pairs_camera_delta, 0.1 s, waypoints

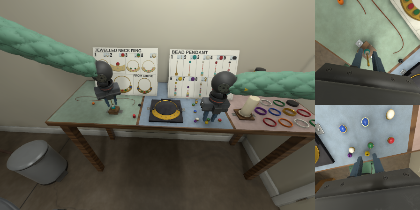R 258 70 600, 0 75 66, 100 4 -5, 30. L -252 -10 656, -9 61 78, 90 -29 34, 28. Head 7 41. Camera 488, 0 -75 -66

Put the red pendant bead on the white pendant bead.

R: position x=+0 y=+0 z=+0 rotation rx=+0.1 ry=+0.0 rz=+0.0 | L: position x=+0 y=-10 z=-9 rotation rx=+0.1 ry=+0.0 rz=-0.1 | head pan=+0.3 tilt=+0.0
